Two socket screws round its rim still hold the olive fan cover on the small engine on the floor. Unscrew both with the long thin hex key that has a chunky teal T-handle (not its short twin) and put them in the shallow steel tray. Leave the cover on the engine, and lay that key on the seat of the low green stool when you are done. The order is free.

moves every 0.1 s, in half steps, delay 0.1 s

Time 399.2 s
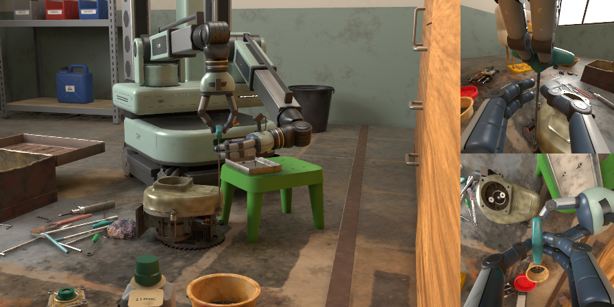C512 R491565619503600500596498527010t500486645i512514646m488513646e481506643 L493580620408511462461500592007t500513646i512488647m488488646e543566666

R502498499500450500500
hold
hold
hold
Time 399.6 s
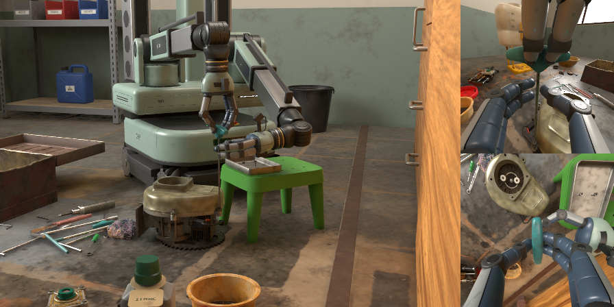C512 R491565619503600500584498554010t500486645i512514646m488513646e481506642 L493580620408511462461500592007t500513646i512488647m488488646e543566666

hold
Lt500495500i500505500m500504500
hold
Lt500494500i500505500m500504500
Lt500499499i500501499m500499500
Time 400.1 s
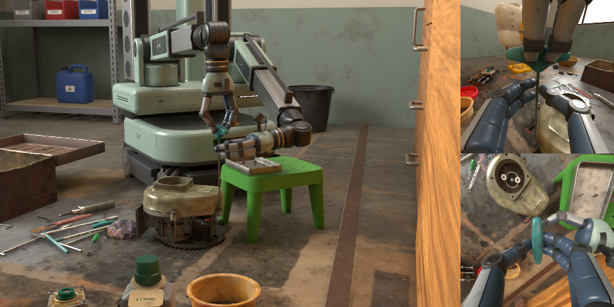C512 R491565619503600500584498554010t500486645i512514646m488513646e481506642 L493580620408511462461500592002t500510646i512491647m488490646e543566666

Lt500496498i500503499m500502499
Lt500494497i500505498m500504498
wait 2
R500496500499502503500t500510496i500491497m500491497
R500494500500504504500t500499500i500499500m500499500
R501488502500504504500t500498500i500502500m500502500
R498480501500508504500t500496500i500504500m500504500
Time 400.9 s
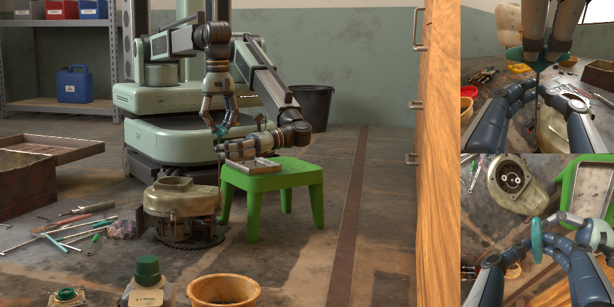C512 R491565619501600500585499553014t500484646i512515647m488515647e482506642 L493580620408511462461500592001t500509646i512492647m488491646e543565666

R500470500499520503500t500495500i500506500m500506500
R500464500500538500500t500495500i500506500
R500468500500572500500i500502500
R501478502500606500500
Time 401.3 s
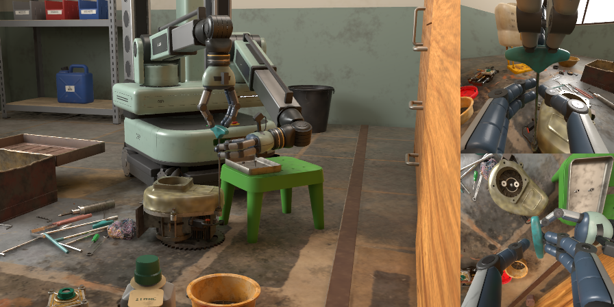C512 R491560619500600500594500535025t500479646i512521646m488520647e482502642 L493580620408511462461500592001t500509646i512492647m488491646e543566666

R500488500500628500500
R501494502500638500500
R500496500500642500500
R500498500500644500500
